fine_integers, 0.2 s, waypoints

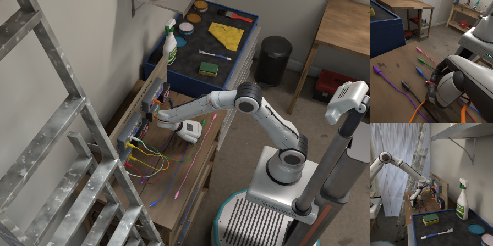R 569 -53 0, 23 -28 -93, -92 -37 -12, 0, tips 24 55 154, 27 81 156, 9 64 89, -14 60 80, -31 59 72. Base. Camera 177 1174 1737, 20 -58 -79, -92 -38 5
56915,-5257,32,24625,-17054,5345,0,2444,5548,15363,2720,8071,15572,893,6411,8874,-1402,6019,7981,-3105,5922,7226,0,0,0

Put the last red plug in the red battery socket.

56798,-4918,1273,24631,-17050,5377,55,2595,6549,14863,2773,7071,15071,894,6412,8819,-1506,6107,7887,-3048,5920,7216,19,-10,-5
